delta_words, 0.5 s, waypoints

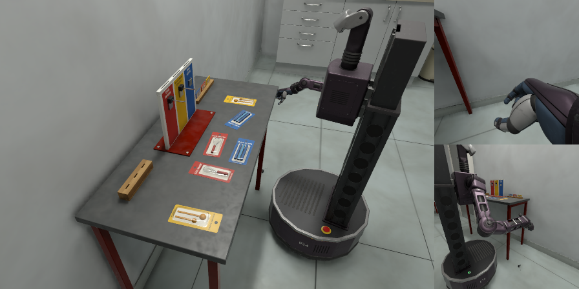R 364 884 1531, -51 78 -38, -60 0 80, 18, tips 13 18 104, 13 61 105, 6 36 62, -8 34 56, -18 32 50. Base. Camera 1459, -1 62 78, 100 1 0

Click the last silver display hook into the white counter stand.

R down 120 near 1t500499500i500500500m500500500r500500500l500500500 B500500500
